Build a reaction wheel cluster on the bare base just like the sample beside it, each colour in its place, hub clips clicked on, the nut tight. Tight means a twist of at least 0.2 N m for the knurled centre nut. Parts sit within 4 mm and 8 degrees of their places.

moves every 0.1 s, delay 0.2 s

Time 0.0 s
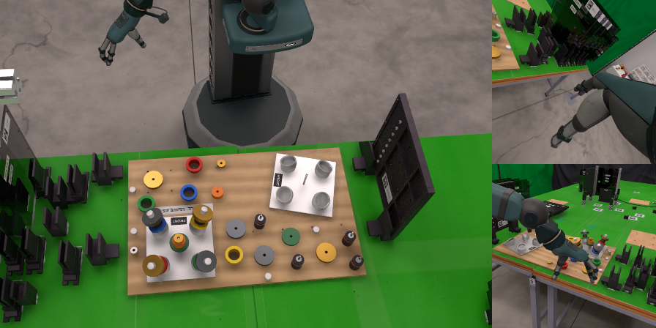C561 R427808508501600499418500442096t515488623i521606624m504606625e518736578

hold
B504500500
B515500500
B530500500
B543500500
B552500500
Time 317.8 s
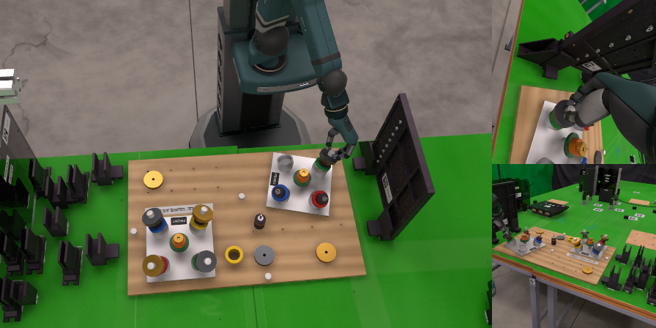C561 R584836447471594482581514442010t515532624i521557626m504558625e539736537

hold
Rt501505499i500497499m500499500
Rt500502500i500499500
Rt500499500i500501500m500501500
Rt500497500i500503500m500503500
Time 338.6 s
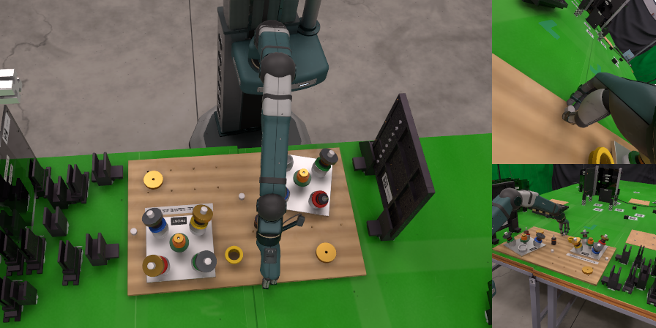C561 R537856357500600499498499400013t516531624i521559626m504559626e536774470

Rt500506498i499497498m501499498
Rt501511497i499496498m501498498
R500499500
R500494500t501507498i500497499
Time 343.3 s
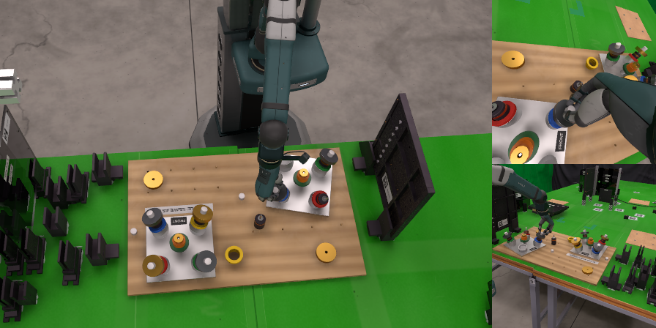C561 R540836412537590524450541424010t516532624i522557625m504558626e536743506

hold
R500500500t500503499i500498499m500498499
Rt499500500i500499500m500499500
Rt500498500i500502500m500502500
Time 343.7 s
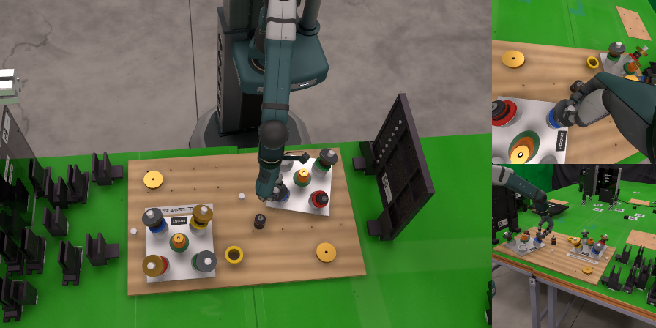C561 R540836413537590524450541424010t516532624i522557625m504558626e536743506

Rt500496500i500505500m500505500
Rt500493500i500511500m500510500
Rm500509500
Rt500498500i500506500m500505500
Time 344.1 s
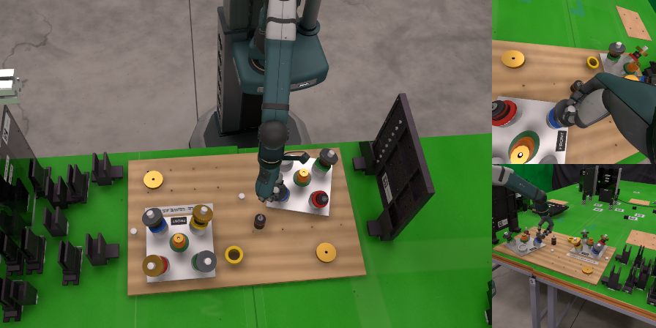C561 R540836413537590524450541424014t515530624i522559625m504560626e536743506

hold
R499498499i499500500
R497493498
R496491498
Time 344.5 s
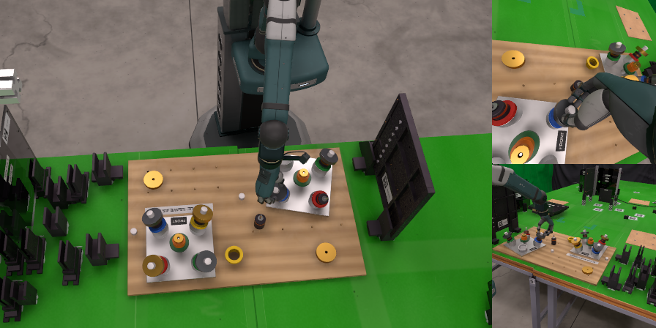C561 R540836413537590524450541424027t515526624i522568625m504568626e536743506

R497492498
R498494498
hold
hold
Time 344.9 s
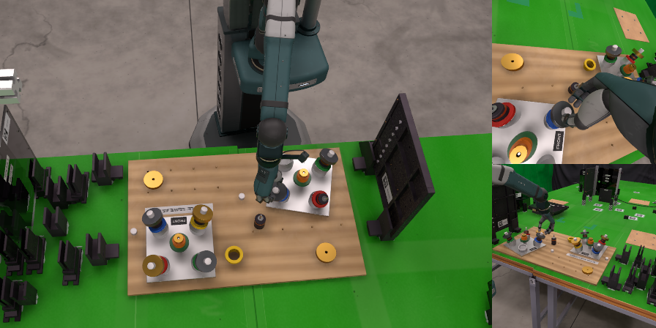C561 R539832412537590524449540424027t515526624i521568625m504568626e536743506

hold
R500500500500497501500t500504500i500495500m500494500
R500499500500494502500
Rt500504500i500494500m500494500
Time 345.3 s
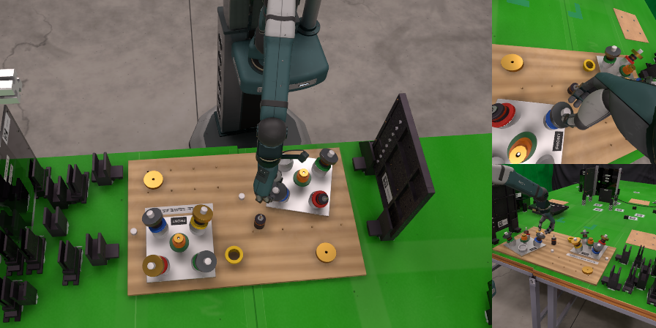C561 R539832412536590524450540424027t515526624i521568625m504567626e536743506

Rt500504500i500494500m500494499
R500500500500499500500t500504500i500494500m500494500
Ri500494500m500494500
Rt499504500i500494500m500495500
